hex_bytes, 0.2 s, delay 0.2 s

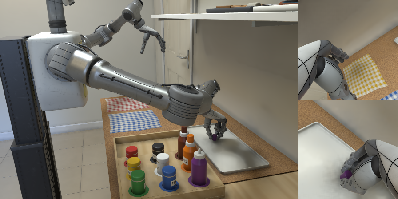R 273 538 1055, -1 100 0, 97 1 25, 12, tips 16 34 134, 26 62 135, 7 64 135, -11 45 62. L 11 196 1438, 0 100 0, -97 0 -26, 104, tips 9 10 133, 25 -112 135, 6 -113 135, -11 -113 131. Base. Camera 568, -1 32 95, 100 4 0

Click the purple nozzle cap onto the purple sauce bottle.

79F7B8682800800800FFF80080F7FF8008008008008008008008127FE800800800800800800000800800800800800800800800800800800800800800800
